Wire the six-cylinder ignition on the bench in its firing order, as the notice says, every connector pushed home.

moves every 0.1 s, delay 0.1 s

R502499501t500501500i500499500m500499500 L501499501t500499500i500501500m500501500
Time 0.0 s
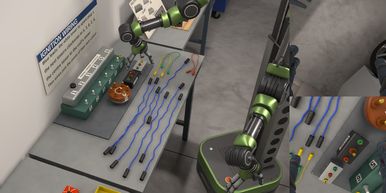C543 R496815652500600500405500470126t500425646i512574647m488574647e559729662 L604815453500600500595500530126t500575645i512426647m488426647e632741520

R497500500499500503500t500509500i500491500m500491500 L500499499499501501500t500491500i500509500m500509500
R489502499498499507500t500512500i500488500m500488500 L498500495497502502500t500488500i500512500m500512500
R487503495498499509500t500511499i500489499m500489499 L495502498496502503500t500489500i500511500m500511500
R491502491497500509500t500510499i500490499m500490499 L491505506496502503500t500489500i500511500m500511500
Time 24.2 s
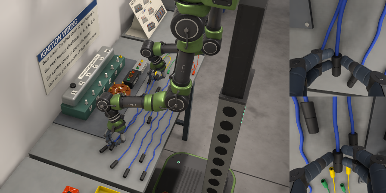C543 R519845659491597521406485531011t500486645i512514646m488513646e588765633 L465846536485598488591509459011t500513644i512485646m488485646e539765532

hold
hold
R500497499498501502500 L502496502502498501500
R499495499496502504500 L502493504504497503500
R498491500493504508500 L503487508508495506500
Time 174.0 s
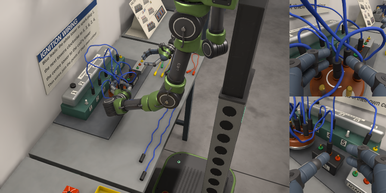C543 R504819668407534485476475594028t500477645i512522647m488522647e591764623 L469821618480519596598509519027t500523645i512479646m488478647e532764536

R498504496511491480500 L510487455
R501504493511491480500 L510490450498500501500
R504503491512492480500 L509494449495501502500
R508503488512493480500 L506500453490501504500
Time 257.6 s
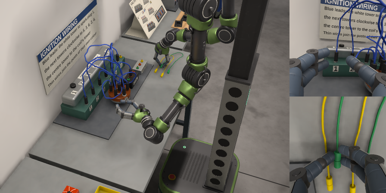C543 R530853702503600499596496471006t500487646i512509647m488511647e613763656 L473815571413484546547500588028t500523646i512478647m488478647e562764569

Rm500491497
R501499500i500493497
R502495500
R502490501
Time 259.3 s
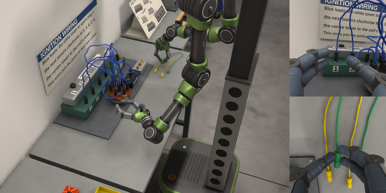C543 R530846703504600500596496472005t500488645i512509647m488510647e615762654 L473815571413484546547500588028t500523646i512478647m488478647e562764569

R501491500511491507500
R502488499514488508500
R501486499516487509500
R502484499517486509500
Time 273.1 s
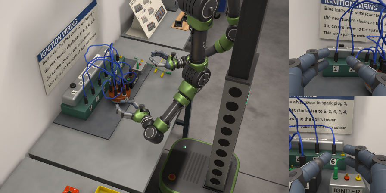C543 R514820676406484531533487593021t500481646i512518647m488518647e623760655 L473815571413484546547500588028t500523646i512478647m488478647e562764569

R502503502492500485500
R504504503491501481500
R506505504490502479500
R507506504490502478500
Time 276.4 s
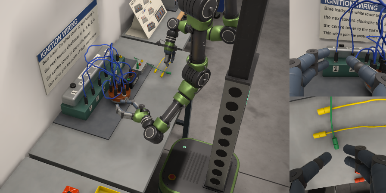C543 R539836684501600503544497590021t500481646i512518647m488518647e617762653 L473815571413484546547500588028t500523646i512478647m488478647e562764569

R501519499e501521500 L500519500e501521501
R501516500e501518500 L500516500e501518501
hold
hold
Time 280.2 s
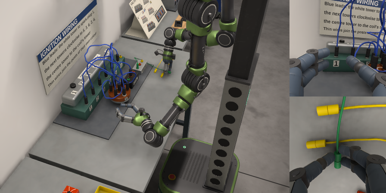C543 R537850684501600504533496594006t500487644i512510646m488511646e613769656 L473821571413484546547500588028t500523646i512478647m488478647e562771569

R499487500m500495498
hold
R500496500
hold
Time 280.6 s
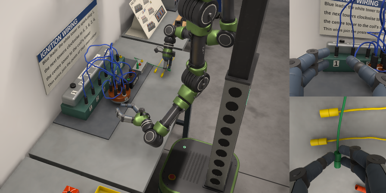C543 R536846684501600504533496594006t500487645i512510647m488511647e614769656 L473821571413484546547500588028t500523646i512478647m488478647e562771569

hold
hold
R500497499501500502500
R498493497502500505500
R496486494505500510500
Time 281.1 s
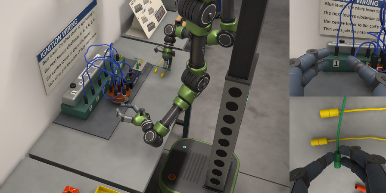C543 R536846684501600504533496594006t500487645i512510647m488511647e614769656 L473821571413484546547500588028t500523646i512478647m488478647e562771569

R494480492507500515500
R493475491508500519500
R492472490509500521500
R490471490509500522500
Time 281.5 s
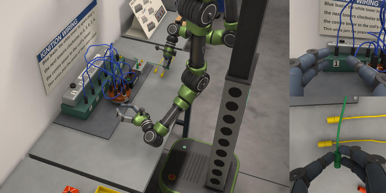C543 R534840682487599511533494594006t500487645i512510647m488511647e621767652 L473821571413484546547500588028t500523646i512478647m488478647e562771569

R490471490510500522500
R489472490510500522500
R488474489510499523500
R487477488509499523500
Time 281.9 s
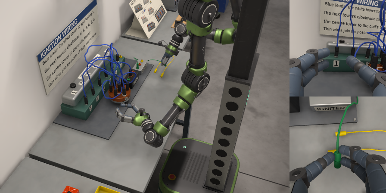C543 R530831679464591521535492593006t500487645i512510647m488511647e633762649 L473821571413484546547500588028t500523646i512478647m488478647e562771569

R487479487509499523500
R486481486509499522500
R486481486509499523500
R485481486509499523500
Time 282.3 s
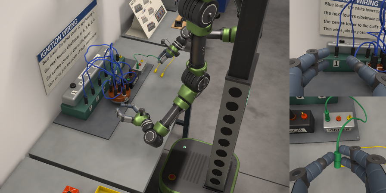C543 R525824675443577529536492593006t500487645i512510647m488511647e643758653 L473821571413484546547500588028t500523646i512478647m488478647e562771569

R485482485509499523500
R484481484509499522500i500495498
R484480484509500522500
R483478483510500522500
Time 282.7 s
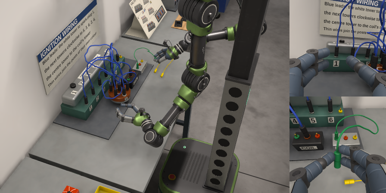C543 R519817670426557535537491593006t500487645i512510647m488511647e649756664 L473821571413484546547500588028t500523646i512478647m488478647e562771569

R481477482510500523500
R479475479510500522500
R478474477511501522500
R480474475511502521500
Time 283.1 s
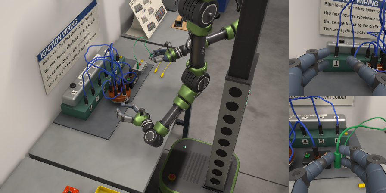C543 R513810665414533540539490592006t500487645i512510647m488511647e645757678 L473821571413484546547500588028t500523646i512478647m488478647e562771569

R483476474511503519500
R487480477509503515500
R491484481506502511500
R495490488504501507500
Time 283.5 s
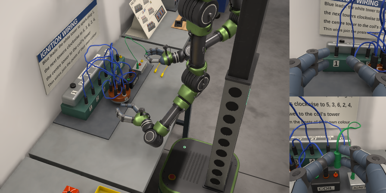C543 R507801657411509544543489589006t500487645i512510647m488511647e634761687 L473821571413484546547500588028t500523646i512478647m488478647e562771569

hold
hold
hold
hold
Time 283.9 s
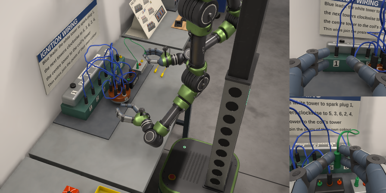C543 R505799654411502545545488589006t500487645i512510647m488511646e630762687 L473821571413484546547500588028t500523646i512478647m488478647e562771569

hold
hold
hold
hold
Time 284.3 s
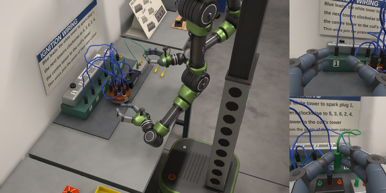C543 R505799654411502545545488589006t500487645i512510647m488511646e630762687 L473821571413484546547500588028t500523646i512478647m488478647e562771569

hold
R498507499500502500500
R494517498500504500500
R489531496500506501500
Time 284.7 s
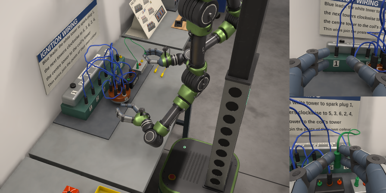C543 R505800654411502546546488588006t500487645i512510647m488511646e630763687 L473821571413484546547500588028t500523646i512478647m488478647e562771569

R484543494499508501500
R481550493499510501500
R479550492499510501500
R477543491500508501500t500507498m500494498
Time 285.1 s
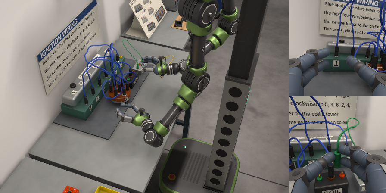C543 R500813653416501554554489584006t500487645i512510647m488511646e619767682 L473821571413484546547500588028t500523646i512478647m488478647e562771569

R476533490t500507497i500494498
R475524489t500508496i500493497m500493497
R476517490
R477513492t500506498i500494498m500494498
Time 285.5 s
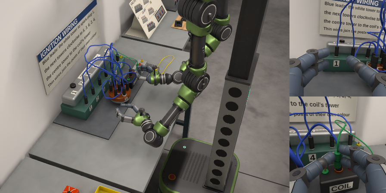C543 R492824650419500559558490581006t500488645i512510646m488511647e605771672 L473821571413484546547500588028t500523646i512478647m488478647e562771569

R478511495t500505498i500495498m500495498
R478508499
R480507502
R485508503
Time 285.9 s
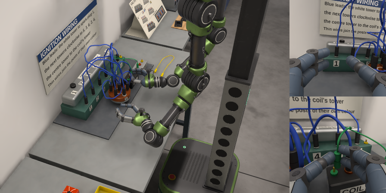C543 R485828648419500559558490581006t500487645i512510646m488511646e597771666 L473821571413484546547500588028t500523646i512478647m488478647e562771569

R490508503
R495506501 L501499500
hold
R500501500499501500500
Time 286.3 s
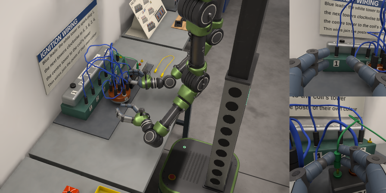C543 R481830649419501559558490581006t500487645i512510646m488511646e593771664 L473821571413484546547500588028t500523646i512478647m488478647e562771569

hold
hold
R501500500500500500500
hold
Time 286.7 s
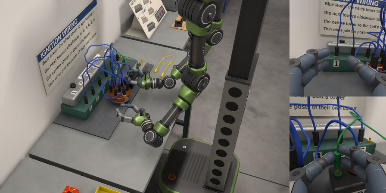C543 R481830649419501559559490580006t500487645i512510646m488511646e592771663 L473821571413484546547500588028t500523646i512478647m488478647e562771569

hold
hold
R501501501501500500500
R502503501502500501500
R502505500
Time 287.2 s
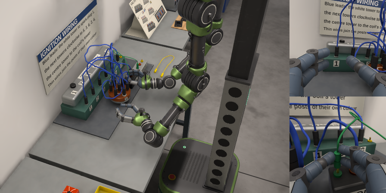C543 R481831649419501559559490580006t500487645i512510646m488511646e592771663 L473821571413484546547500588028t500523646i512478647m488478647e562771569

R502506500
R501506500501500500500
R501506500
hold
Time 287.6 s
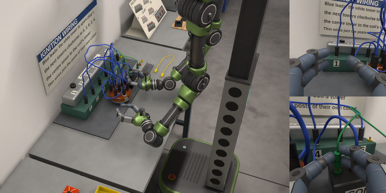C543 R481832649419499559559489580006t500487645i512510646m488511646e590771662 L473821571413484546547500588028t500523646i512478647m488478647e562771569

R501503500t500506498m500494498
Rt500507498i500494498
Rt500508497m500493497
hold
Ri500493497
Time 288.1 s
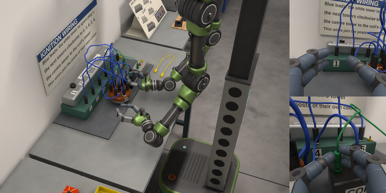C543 R481833649419499559559489580006t500488645i512510647m488511647e589771661 L473821571413484546547500588028t500523646i512478647m488478647e562771569

R501503501t500515494i500488495m500487495
R501505501t500524487i500480490m500479490
R501508502t500528483i500477488m500476488
R501511502i500476488
R501512502t500525485i500477488
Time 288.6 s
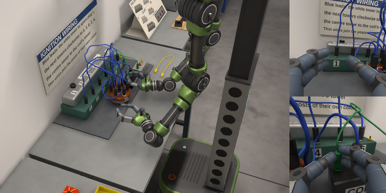C543 R481834649419498559559489580003t500490644i512510646m488511646e588771661 L473821571413484546547500588028t500523646i512478647m488478647e562771569

R502514501t500521489i500479490m500479490
R502513501t500517492i500482492m500482492
Rt500513494i500485493m500485494
R502510502
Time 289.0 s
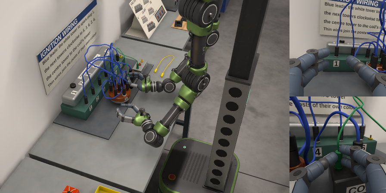C543 R481835649419497559559489580003t500492643i512511647m488511647e585770659 L473821571413484546547500588028t500523646i512478647m488478647e562771569

R502507502
R502503502t500515493i500482492m500483493
R502500502
R502499502t500516492i500482491m500482492
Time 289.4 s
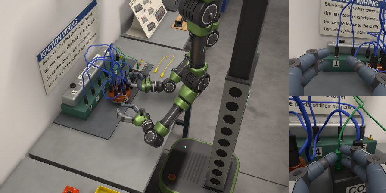C543 R481835649419497559559489580003t500491643i512511647m488511647e586770659 L473821570413484546547500588028t500523646i512478647m488478647e562771569

Rt500513494i500485493m500485494
Rt500509496i500489495m500489495
Rt500505499i500492497m500492497
Rt500502500i500495498m500495498
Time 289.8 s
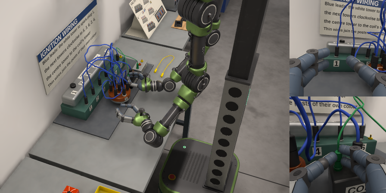C543 R481835649419499559559488580003t500490644i512511647m488511647e588771661 L473821570413484546547500588028t500523646i512478647m488478647e562771569

hold
hold
R500500501t500501499i500498498m500498498
Rt500496500i500503499m500503499
R500500500t500492501i500507499m500506500
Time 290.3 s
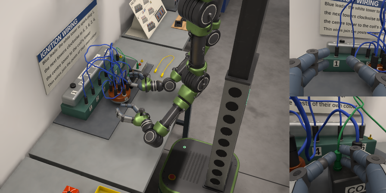C543 R481835649419499559559489580005t500489645i512511647m488511647e588771661 L473821571413484546547500588028t500523646i512478647m488478647e562771569

Rt500492501i500507500m500506500
hold
R500499499t500498500i500502500
hold
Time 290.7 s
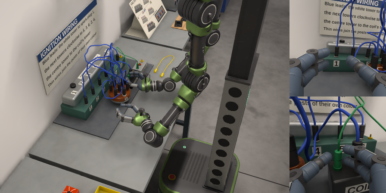C543 R481835649419499559559489580019t500481645i512518647m488517646e587771661 L473821571413484546547500588028t500523646i512478647m488478647e562771569

hold
R504496498
R507491496
R513487492
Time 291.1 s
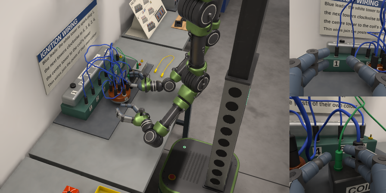C543 R481834649419499559559489580020t500481645i512518646m488518646e587771661 L473821571413484546547500588028t500523646i512478647m488478647e562771569

R518485488
R525486483
R532488478
R536490474
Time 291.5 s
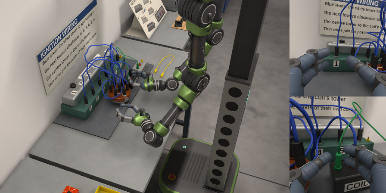C543 R486830645419499559559489580020t500481645i512518646m488518646e593771664 L473821571413484546547500588028t500523646i512478647m488478647e562771569

R538490473501500501500
R537485475503499503500
R534480477505499506500
R527479482505499507500
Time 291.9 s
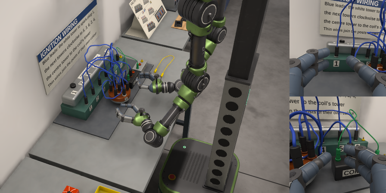C543 R497827637419498559558488580020t500481645i512518646m488518646e598771667 L473821571413484546547500588028t500523646i512478647m488478647e562771569

R520482487504500506500
R512488493502500504500
hold
hold
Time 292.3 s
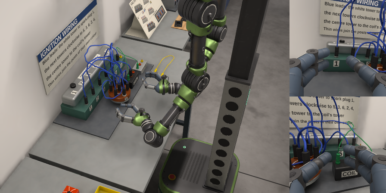C543 R504821632419490558559488580020t500481645i512518646m488518646e599771669 L473821571413484546547500588028t500523646i512478647m488478647e562771569

hold
hold
B500499500
B500491500
R501499500 B500477500
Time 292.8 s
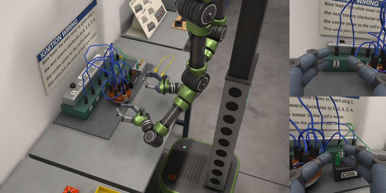C543 R505820631419490558559489580020t500481645i512518646m488518646e599771670 L473821571413484546547500588028t500523646i512478647m488478647e562771569

B500462500
B500451500
B499446500
B499449500
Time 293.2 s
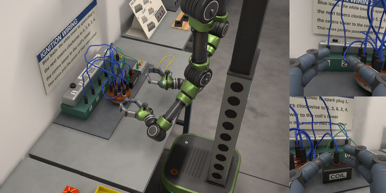C543 R510820644419489558559489580020t500481645i512518646m488518646e605771683 L478821583413484546547500588028t500523646i512478647m488478647e568771583

B500458500
R498500494501500500500 B500472500
B500488500
hold
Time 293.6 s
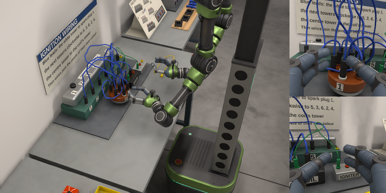C543 R518820664419490558559489580020t500481645i512518646m488518646e612771700 L487820603413484546547501588028t500523646i512478647m488478647e574771600

hold
hold
hold
hold
